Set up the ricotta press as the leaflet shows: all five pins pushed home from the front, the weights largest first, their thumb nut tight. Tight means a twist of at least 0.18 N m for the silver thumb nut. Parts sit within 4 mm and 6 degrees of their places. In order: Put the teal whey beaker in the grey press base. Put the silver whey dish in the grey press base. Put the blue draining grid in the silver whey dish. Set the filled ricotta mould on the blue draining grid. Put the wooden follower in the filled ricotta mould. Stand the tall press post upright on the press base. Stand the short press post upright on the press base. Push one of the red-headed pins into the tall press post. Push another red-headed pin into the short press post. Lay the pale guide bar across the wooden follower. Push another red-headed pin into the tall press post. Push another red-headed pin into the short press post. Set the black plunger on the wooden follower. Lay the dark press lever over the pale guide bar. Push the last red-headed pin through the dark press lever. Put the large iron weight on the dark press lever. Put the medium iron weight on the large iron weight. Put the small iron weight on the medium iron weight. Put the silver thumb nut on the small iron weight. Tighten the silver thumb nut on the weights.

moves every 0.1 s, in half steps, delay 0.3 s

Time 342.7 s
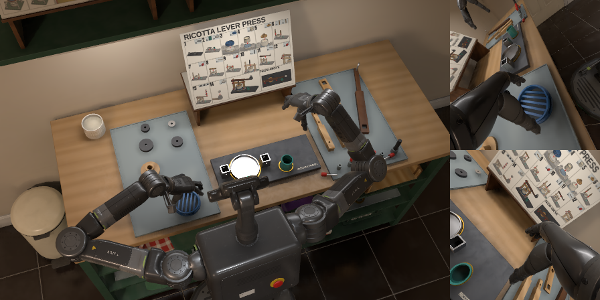C560 R565885511500600500443500582096t515488623i521606624m504606625r487607622l472604602e627889459 L466918442500600500414500450096t515512623i524394624m506394625r490459566l478461559e385875382

hold
hold
hold
Lt500496501i500503501m500503500
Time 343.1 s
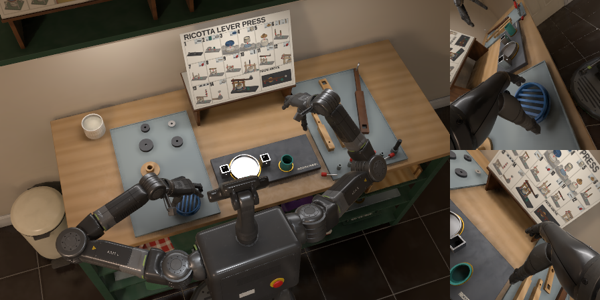C560 R565885511500600500443500582096t515488623i521606624m504606625r487607622l472604602e627889459 L466922442500600501414500450096t515512623i524394624m506394625r490459566l478461559e384876382

Lt500494501i500505501m500505500
Lt500494501
Lt500494501i500506500m500505500
Li500506500m500505500
Lt500502500i500501500m500505500
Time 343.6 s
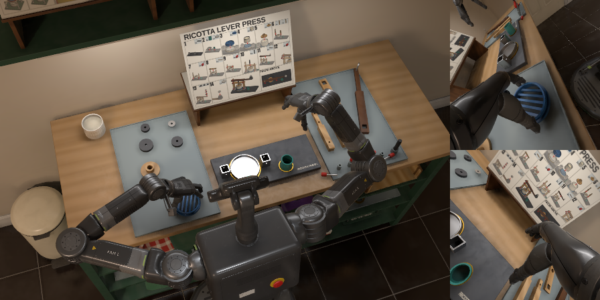C560 R565885511500600500443500582096t515488623i521606624m504606625r487607622l472604602e627889459 L466922442500600501414500450096t515509624i524397625m506397625r490459566l478461559e384877382

Lt500496502i500502501m500501500
Lt500487504i499506502m500504501r500500498l501500498
Lt500479504i499511502m500507501r500500497
Lt500480503i499512502m500509500l501500497
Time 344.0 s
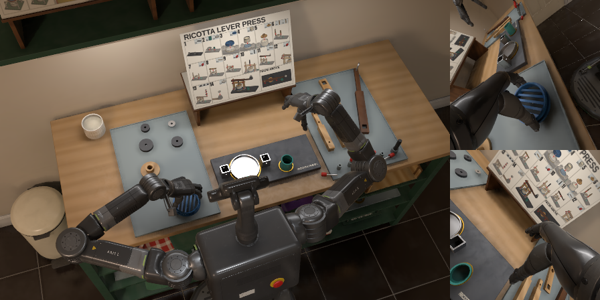C560 R565885511500600500443500582096t515488623i521606624m504606625r487607622l472604602e627889459 L466922442500600500414500450092t515508623i524401625m506401625r490459566l478461559e384876382

Lm500509500r500500497
L502490499r500500497l500500498
L503478500r500500497l500500498
L508458504r500500497l500500498
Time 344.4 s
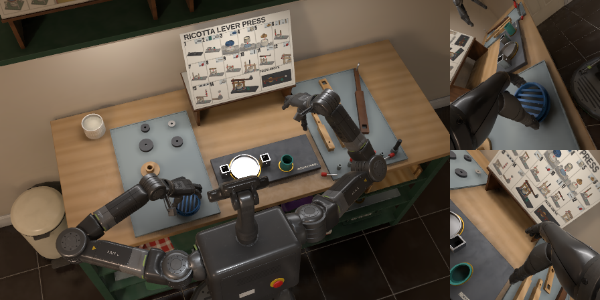C560 R565885511500600500443500582096t515488623i521606624m504606625r487607622l472604602e627889459 L466922442500600501414500450088t515505625i524401626m506401626r490459563l479461557e384876382

L517442510
L536436521500498500500r500499497l500499498
L555438534500496500500
L572448544500494500500e540458590
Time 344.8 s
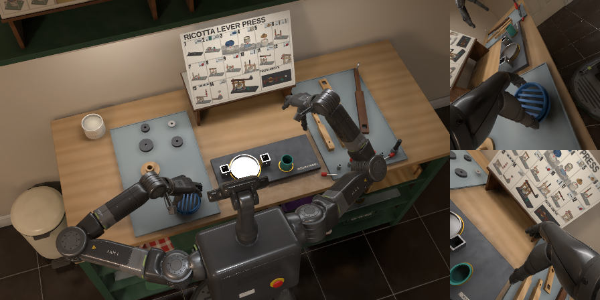C560 R565885511500600499443500582096t515488623i521606624m504606625r487607622l472604602e627889459 L466918443500600500414500450088t515505625i524402626m506401626r490460560l479460554e385875383

L583454551500494500500r499499499l500499499e553454598
L588464554500494500500e563456598
L589470556502494499500
L591480555502494499500r500499499l500499499
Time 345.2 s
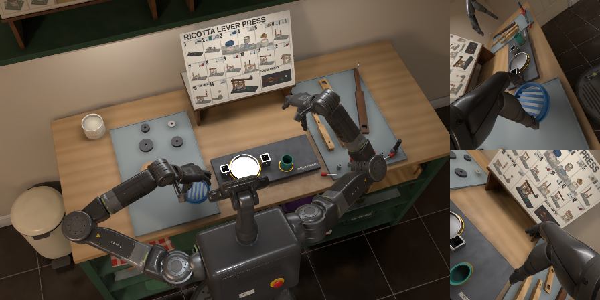C560 R565885511500600500443500582096t515488623i521606624m504606625r487607622l472604602e627889459 L476907449500600500415500448088t515505625i524402626m506401626r490459557l479460552e390868396

L589488556502492499500
L592498556500492500500e583480575
L589504556502494499500e585484567
L583514551503494500500
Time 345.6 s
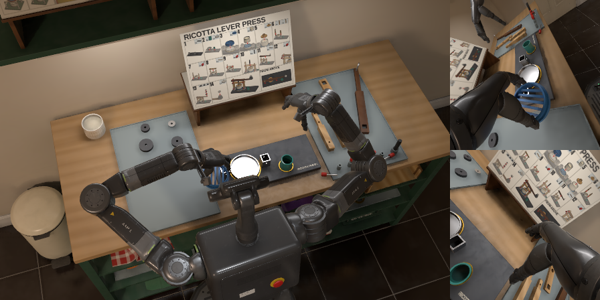C560 R566886511500600499443500582096t515488623i521606624m504606625r487607622l472604602e627889459 L492901460500600500417500445088t515505625i524402626m506401626r490458557l478459551e403861416

L569524543
L548534531502496499500
L529542519
L510536507
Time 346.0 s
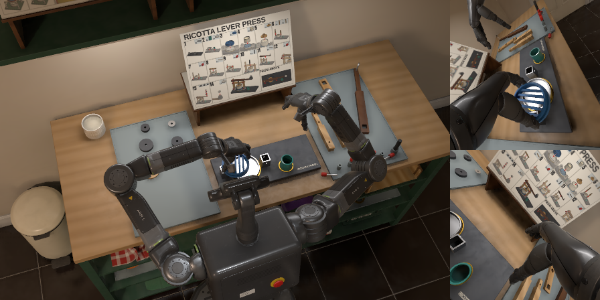C560 R566886511500600499443500582096t515488623i521606624m504606625r487607622l472604602e627889459 L513902473499600500420499440088t515505625i524402626m506401626r490457556l478458551e420857430

L502524499
L498510497
hold
hold
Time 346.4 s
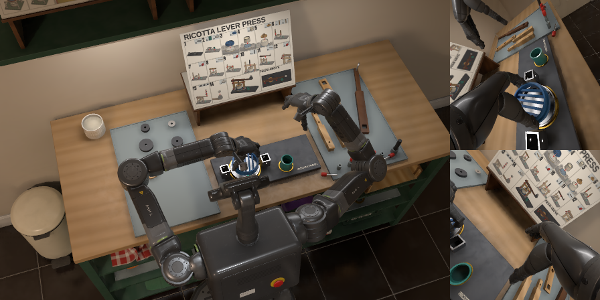C560 R565886511500600499443500582096t515488623i521606624m504606625r487607622l472604602e627889459 L520910478500600500421500439088t515505625i524402626m506401626r490457556l478458551e427861435

L499502498
L499506498497500500500
L499512498
L500514497
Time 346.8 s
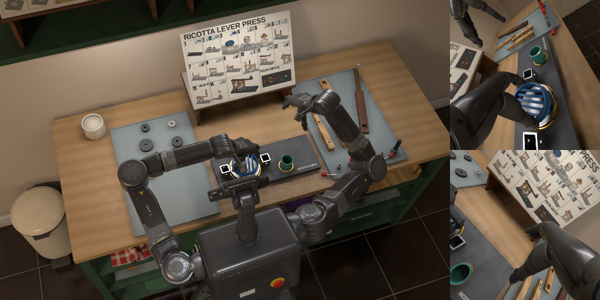C560 R565885511500600500443500582096t515488623i521606624m504606625r487607622l472604602e627889459 L520911478500600500421500439088t515505625i524402626m506401626r490457556l478458551e427862435

L500516497
L499516496
L498514497
L498510497e504500502
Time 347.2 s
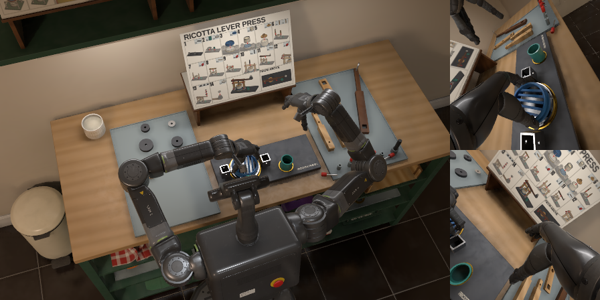C560 R565885511500600499443500582096t515488623i521606624m504606625r487607622l472604602e627889459 L520914478500600499421499439088t515505625i524402626m506401626r490457556l478458551e427864435

L499504498
hold
hold
Lt500491502i500506501m500505500
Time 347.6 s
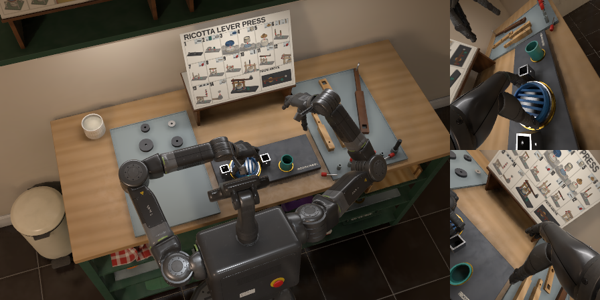C560 R565885511500600500443500582096t515488623i521606624m504606625r487607622l472604602e627889459 L520917478500600499421499439088t515505625i524402626m506402626r490457556l478458551e427865436

Lt500499500i500499500m500500501
Lt500501500m500499500
Lt500501500i500498500m500498500
Lt500501500i500498500m500497500
Lt500501500i500497500m500497500
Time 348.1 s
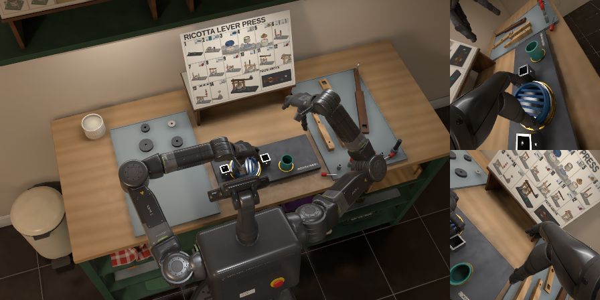C560 R565885511500600500443500582096t515488623i521606624m504606625r487607622l472604602e627889459 L520917478500600499421500439091t514507625i524401626m506401626r490457556l478458551e427865436

Lm500496501
Li500498500m500496500r500500501l500500501
Lm500496500l500501501
Lt500501500r500501501
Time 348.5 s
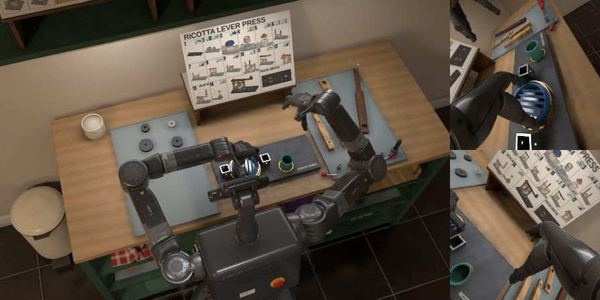C560 R565885511500600499443500582096t515488623i521606624m504606625r487607622l472604602e627889459 L520917478500600499421500439094t514508624i524398625m506398626r490457556l478458551e427865436

Lm500499500
Lt500501500i500499500r500501502l501501502
Lt500502500r500501504l501502503
Ll501502503
Ll501501502
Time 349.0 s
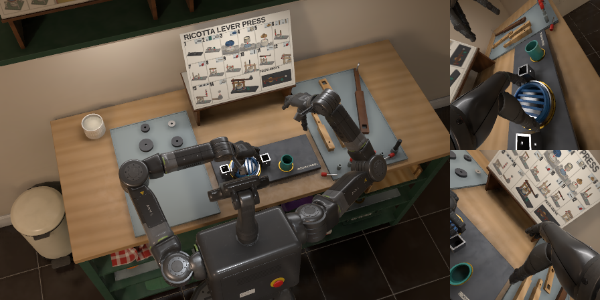C560 R565885511500600499443500582096t515488623i521606624m504606625r487607622l472604602e627889459 L520917478500600499421499439096t514509624i524396625m506394626r490458557l478459552e427865436

Li500499500r500500502l500500502
Li500498499r500500502
Lr500500502
Li500498499r500500502l501500501
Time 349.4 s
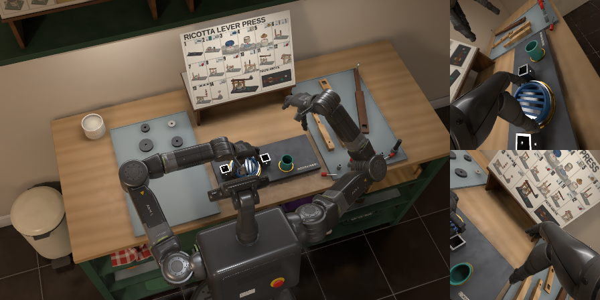C560 R565885511500600500443500582096t515488623i521606624m504606625r487607622l472604602e627889459 L520917478500600499421499439096t514510623i524396625m506394626r490459561l479461555e427865436

Lt501501500r500500502l501500502
Li500497499r500500502
Ll500500502
hold
Lr500500501
hold
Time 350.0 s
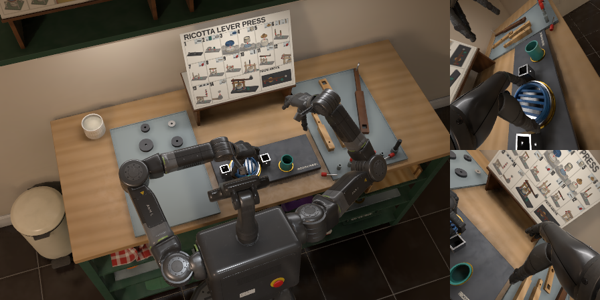C560 R565885511500600499443500582096t515488623i521606624m504606625r487607622l472604602e627889459 L520917478500600499421499439096t515511623i524398626m506394626r490459565l479461558e427865436

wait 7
L498494497
L498484497
L494468499500498500500
L487450502500496500500
L466444508499490498500
L438450517500480497500
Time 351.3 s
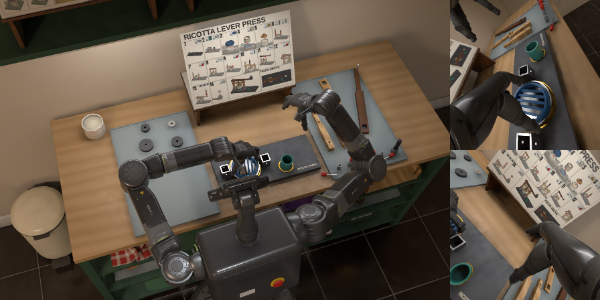C560 R565885511500600499443500582096t515488623i521606624m504606625r487607622l472604602e627889459 L520916478500600499421499439096t515511623i524397625m506394626r490459566l479461559e427864435

L413466524501472494500t499501500e444488462
L397482529501466492500e437496455
L388492531501462492500e436502451
L387494532500460493500e441506451
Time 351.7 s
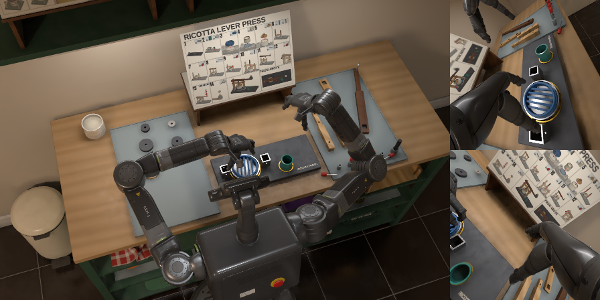C560 R566885511499600500443500582096t515488623i521606624m504606625r487607622l472604602e627889459 L514907480501600499425500433096t516511623i524397625m506394626r490459566l479461559e422860432

L388492531500460493500e446506451
L393496530500460493500e454506455
L393494530501460492500
L395494530502460493500
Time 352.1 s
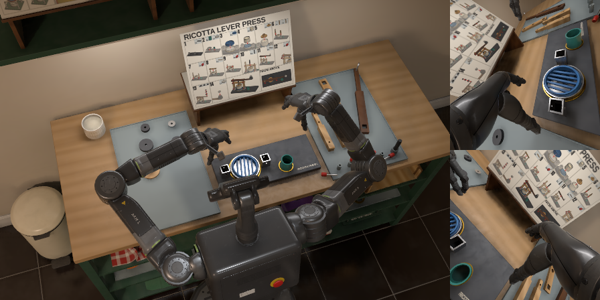C560 R565885511500600499443500582096t515488623i521606624m504606625r487607622l472604602e627889459 L495904485506600500442504419096t515512623i524397625m506394626r490459566l479461559e409860422

L396494528501460492500
L399494528500460493500
L399494528500460493500
L400496527501460494500e483500473
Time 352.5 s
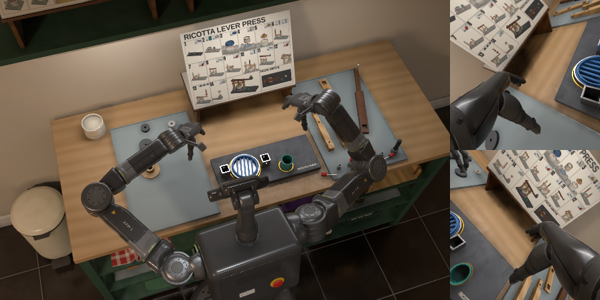C560 R565885511500600500443500582096t515488623i521606624m504606625r487607622l472604602e627889459 L471903493512599503470507405096t515512623i524397625m506394626r490459566l479461559e400862413

L400496527502460493500e485500476
L399492528502460493500e488502481
L399494528501460492500e491502484
L399494528501460492500e495504494
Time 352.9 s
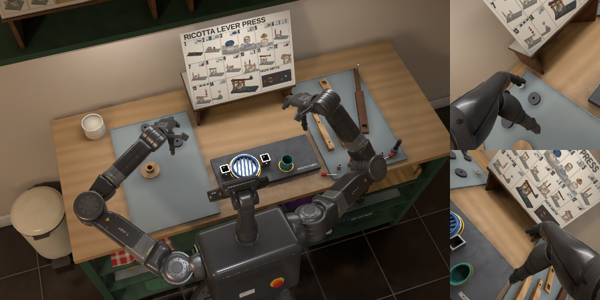C560 R565885511500600500443500582096t515488623i521606624m504606625r487607622l472604602e627889459 L453903498516598507495508400096t515512623i524397625m506394626r490459566l479461559e396864406

L400496527500460493500e498504497
L399494528500460493500e500502500
L399492528502460493500
L397494529502460493500
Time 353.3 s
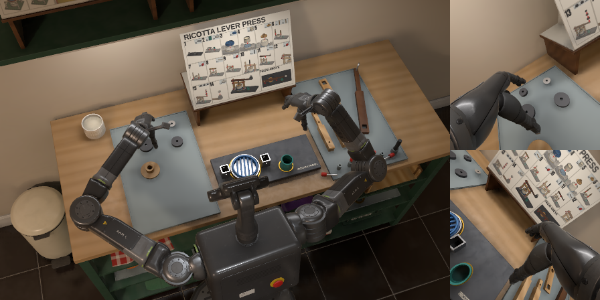C560 R565885511500600500443500582096t515488623i521606624m504606625r487607622l472604602e627889459 L431902505519597513526508404096t515512623i524397625m506394626r490459566l479461559e394864403

L394494529502460493500
L393496530500460493500
L393494530500460493500
L391494531502460493500e527498543
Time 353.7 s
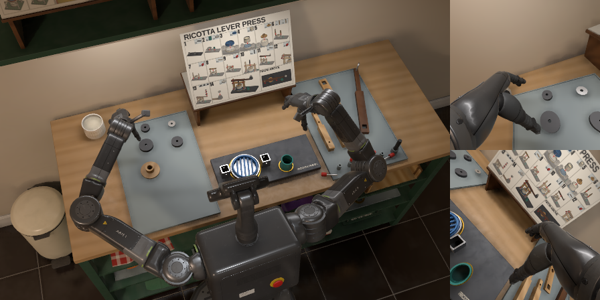C560 R565885511500600500443500582096t515488623i521606624m504606625r487607622l472604602e627889459 L410901511520596519552506415096t515512623i524397625m506394626r490459566l479461559e394864403

L393498530502462493500e533502545
L401504528501466494500e543508555
L419516522500472497500e545514557
L446530515502480499500e533518541
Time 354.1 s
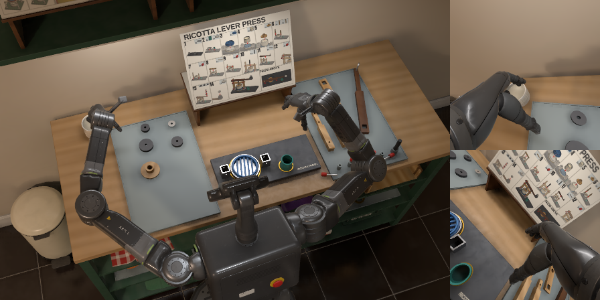C560 R565885511500600500443500582096t515488623i521606624m504606625r487607622l472604602e627889459 L391900517520595524571502430096t515512623i524397625m506394626r490459566l479461559e397865409

L469534508
L487532502500496500500
L497516500
L502508499
